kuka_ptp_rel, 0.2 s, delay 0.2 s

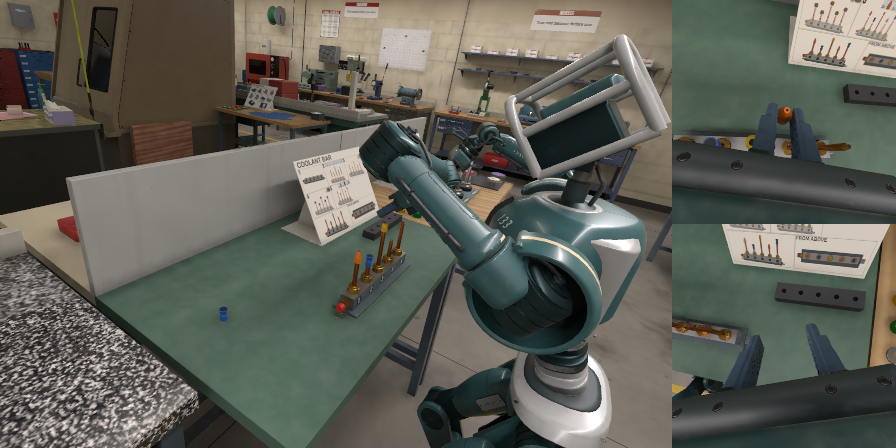R joints 90 99 -63 119 -78 76 3, 400 -404 264, 58 21 -79, 35 -94 1, 50. L joints 122 -1 -103 107 -109 77 105, 435 -103 216, 71 -10 -70, -15 -99 -1, 16. Torso joints 371. Base. Camera 75 765 586, 46 -78 -42, -83 -54 10

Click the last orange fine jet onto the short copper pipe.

R: PTP_REL {A1 -0.08, A2 0.09, A3 -0.12, A4 0.18, A5 -0.10, A6 -0.21, A7 0.06}
L: PTP_REL {A1 -2.14, A2 -3.09, A3 -2.44, A4 0.54, A5 -2.60, A6 -0.63, A7 4.56}
L: GRIP(0.0)
SET_torso({t1 1.3})
